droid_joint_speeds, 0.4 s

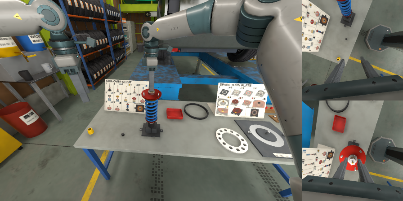R joints 128 5 -122 73 -45 80 140, 649 0 388, 0 0 -100, -100 -4 0, 38. L joints 136 49 -112 110 -58 94 -8, 506 281 428, 0 0 -100, -90 -44 0, 62. Torso joints 682. Base. Head 0 36. Camera 143 2 663, 81 0 -59, 0 -100 0

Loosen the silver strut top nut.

[0.01, 0.00, 0.00, 0.01, 0.00, -0.01, 0.07, 1.00, 0.00, 0.00, 0.00, 0.00, 0.00, 0.00, 0.00, 0.52, 0.000, 0.000, 0.000, 0.000, 0.00, 0.00]
